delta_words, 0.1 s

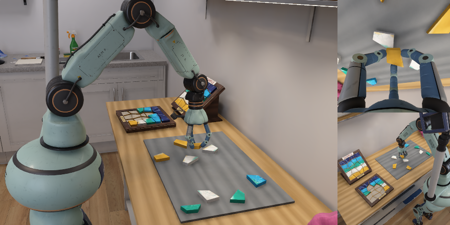R 120 576 1151, 4 99 -13, 63 7 77, 36, tips 0 -26 146, 23 13 147, -22 13 146. Base. Camera 654, 1 36 93, 100 -1 0

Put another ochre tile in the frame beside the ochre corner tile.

R left 44 away 51 tipnear 1 cw 8 tipright 1 close 15t500505499i493496498m506497498 B500500500
